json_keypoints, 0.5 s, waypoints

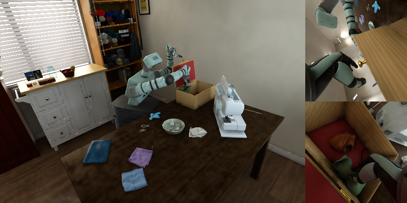R 491 163 143, -52 21 -83, 77 -32 -56, 0, tips 11 30 105, 18 40 105, 4 40 106. L 404 336 413, 93 -8 -37, 4 99 -11, 22, tips 13 -15 104, 13 -63 105, 5 -37 62. Base. Camera 852 -1369 845, -38 80 -47, 92 39 -8
{"right": {"points": [553.2, 138.6, 242.8, 483.5, 166.4, 148.6, 498.9, 160.1, 137.4], "thumb": [11.3, 30.2, 104.8], "index": [17.7, 39.8, 104.7], "middle": [3.5, 40.3, 105.7]}, "left": {"points": [293.0, 345.7, 456.6, 405.2, 357.0, 410.4, 403.4, 315.1, 415.1], "thumb": [12.8, -15.1, 104.1], "index": [12.7, -63.3, 105.1], "middle": [5.4, -36.6, 62.4]}, "base": [0.0, 0.0, 0.000]}

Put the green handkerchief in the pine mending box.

{"right": {"points": [585.8, 115.2, 178.9, 557.4, 128.3, 62.6, 575.6, 119.6, 59.0], "thumb": [15.6, 53.7, 94.2], "index": [16.2, 25.8, 97.8], "middle": [4.1, 31.8, 100.8]}, "left": {"points": [293.0, 345.7, 456.6, 405.2, 356.9, 410.5, 403.4, 315.2, 415.2], "thumb": [12.9, -15.1, 103.9], "index": [12.6, -63.2, 105.0], "middle": [5.4, -36.6, 61.9]}, "base": [0.1, 0.1, 0.000]}
